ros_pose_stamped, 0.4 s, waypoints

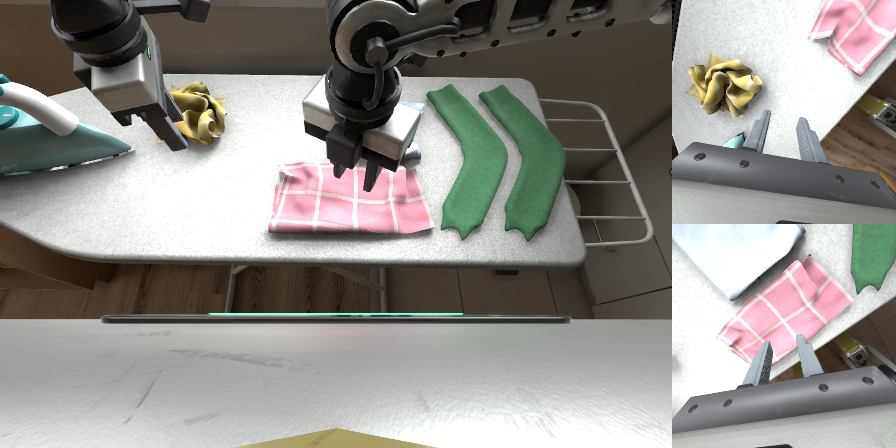R 332 -25 966, -1 0 -100, -48 -88 1, 34. L 386 212 994, 3 -1 -100, -96 -28 -3, 37. Base. Head 0 66. Camera 100 0 1326, 41 0 -91, 0 -100 0
right_pose: {position: {x: 0.3323, y: -0.0249, z: 0.9659}, orientation: {x: 0.968, y: -0.249, z: -0.003, w: 0.002}}
right_gripper: {position: 0.0337}
left_pose: {position: {x: 0.3862, y: 0.2122, z: 0.9943}, orientation: {x: -0.801, y: 0.599, z: -0.013, w: 0.006}}
left_gripper: {position: 0.0370}
base: {forward: 0.0000, left: 0.0000, turn_left: 0.000}
head: {pan: 0.000, tilt: 1.150}

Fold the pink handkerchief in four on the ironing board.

right_pose: {position: {x: 0.3287, y: 0.0785, z: 0.9246}, orientation: {x: 1.000, y: -0.013, z: -0.001, w: 0.004}}
left_pose: {position: {x: 0.4381, y: 0.2771, z: 1.0023}, orientation: {x: -0.893, y: 0.443, z: -0.068, w: 0.033}}
